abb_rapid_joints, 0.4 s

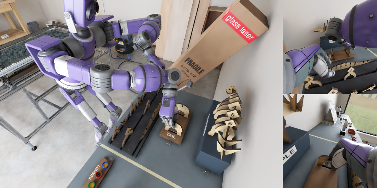R joints 121 4 -104 55 -118 98 -33, 675 -93 64, 36 -1 -93, 0 -100 1, 1, tips 16 34 125, 16 57 125, 6 43 68, -10 41 60. L joints 125 50 -89 130 55 -71 105, 496 54 147, 10 -42 -90, -99 -16 -3, 14, tips 15 -26 124, 15 -67 125, 7 -44 74, -10 -40 66. Torso joints 392. Base. Camera 759 -493 640, -39 60 -70, 85 52 -2
T_ROB_R: MoveAbsJ [121.4,3.8,-104.1,54.7,-118.2,98.5,-32.6], vmax, fine, tool0;
T_ROB_R: g_MoveTo 1.1;
T_ROB_R: Set_thumb [15.8,34.3,124.9];
T_ROB_R: Set_index [16.1,57.2,125.4];
T_ROB_R: Set_middle [6.4,43.5,68.3];
T_ROB_R: Set_ring [-9.8,41.2,59.9];
T_ROB_L: MoveAbsJ [124.5,49.7,-89.0,130.2,54.6,-71.0,104.9], vmax, fine, tool0;
T_ROB_L: g_MoveTo 14.2;
T_ROB_L: Set_thumb [14.9,-26.3,124.2];
T_ROB_L: Set_index [15.4,-67.2,125.3];
T_ROB_L: Set_middle [6.6,-43.7,74.0];
T_ROB_L: Set_ring [-9.9,-40.3,65.8];
Set_torso [392.5];
Set_base [0.0,0.0,0.0];

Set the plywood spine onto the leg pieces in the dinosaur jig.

T_ROB_R: MoveAbsJ [127.6,8.9,-101.9,63.5,-116.3,101.4,-35.1], vmax, fine, tool0;
T_ROB_R: g_MoveTo 14.0;
T_ROB_R: Set_thumb [14.8,26.2,124.9];
T_ROB_R: Set_index [15.1,67.2,125.4];
T_ROB_R: Set_middle [6.5,43.5,71.8];
T_ROB_R: Set_ring [-9.8,39.9,65.2];
T_ROB_L: MoveAbsJ [122.6,42.0,-91.6,123.0,50.3,-69.4,107.0], vmax, fine, tool0;
T_ROB_L: Set_thumb [14.6,-26.0,124.2];
T_ROB_L: Set_index [14.4,-67.2,125.8];
T_ROB_L: Set_middle [6.5,-43.7,74.1];
T_ROB_L: Set_ring [-9.9,-40.2,65.4];
Set_torso [391.3];
Set_base [-0.2,-0.2,0.0];
